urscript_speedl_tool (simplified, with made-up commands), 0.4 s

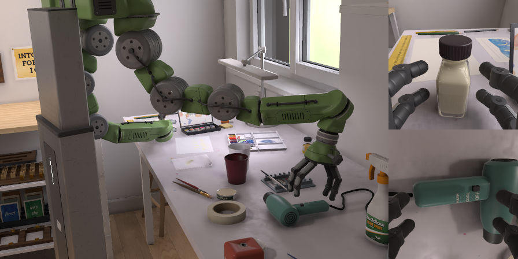R 308 577 1321, -26 96 -7, -93 -27 -26, 98, tips 18 -57 147, 18 57 147, -18 57 146, -18 -57 147. L -178 606 2220, -7 17 98, 100 0 7, 57, tips 19 37 146, 18 -37 146, -18 -37 146, -18 37 147. Base. Camera 649, -1 27 96, 100 5 0

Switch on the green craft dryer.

right: speedl(in_tool([0.001, -0.019, 0.063, 0.00, 0.01, 0.02]), a=5)
right: rq_move(57)
right: set_thumb([0.000, 0.000, 0.000])
right: set_index([0.000, 0.000, 0.000])
right: set_middle([0.000, 0.000, 0.000])
right: set_ring([0.000, 0.000, 0.000])
left: speedl(in_tool([-0.001, -0.001, -0.001, 0.00, 0.00, 0.00]), a=5)
left: rq_move(138)
left: set_thumb([0.000, 0.000, 0.000])
left: set_index([0.000, 0.000, 0.000])
left: set_middle([0.000, 0.000, 0.000])
left: set_ring([0.000, 0.000, 0.000])
set_base([0.000, 0.000, 0.000])
